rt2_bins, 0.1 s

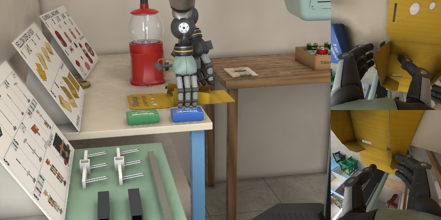R 389 -61 51, -26 29 -92, 36 -85 -37, 44, tips 0 -31 145, 23 30 146, 0 30 146, -23 30 146. L 464 83 22, -1 8 -100, 18 -98 -8, 56, tips 0 38 144, 23 -36 147, 0 -36 147, -23 -36 147. Base. Camera 456 1525 460, 5 -95 -31, -100 -4 -3

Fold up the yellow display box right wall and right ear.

0 128 128 128 128 128 128 167 128 128 128 128 128 128 128 128 128 128 128 128 128 128 128 128 128 128 133 128 128 128 128 128 128 128 128 128 128 128 128 128 128 128
